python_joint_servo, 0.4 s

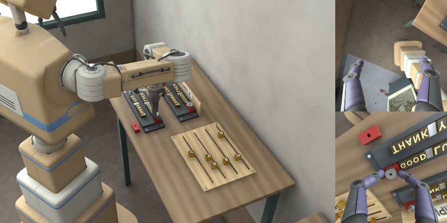R joints 84 31 -105 97 -72 -9 124, 375 -241 42, 0 0 -100, 85 52 0, 30, tips 0 -24 146, 0 23 146. L joints 136 41 -123 118 -74 29 -109, 347 299 275, 0 0 -100, 0 -100 0, 126, tips 0 75 146, 0 -74 147. Torso joints 547. Base. Camera -629 -1043 1239, 59 44 -68, 59 -81 0
right.servo_j([1.461, 0.547, -1.833, 1.695, -1.259, -0.151, 2.163])
right.gripper.move(0.030)
right.move_thumb(0.000, -0.024, 0.146)
right.move_index(0.000, 0.023, 0.146)
left.servo_j([2.367, 0.710, -2.139, 2.051, -1.292, 0.498, -1.898])
left.gripper.move(0.126)
left.move_thumb(0.000, 0.075, 0.146)
left.move_index(0.000, -0.074, 0.147)
torso.move(0.547)
base.move(0.000, 0.000, 0.000)

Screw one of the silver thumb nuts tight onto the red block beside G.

right.servo_j([1.526, 0.533, -1.948, 1.712, -1.170, -0.110, 1.310])
right.gripper.move(0.032)
right.move_thumb(0.000, -0.025, 0.146)
right.move_index(0.000, 0.024, 0.146)
left.servo_j([2.365, 0.710, -2.140, 2.052, -1.290, 0.495, -1.897])
torso.move(0.548)
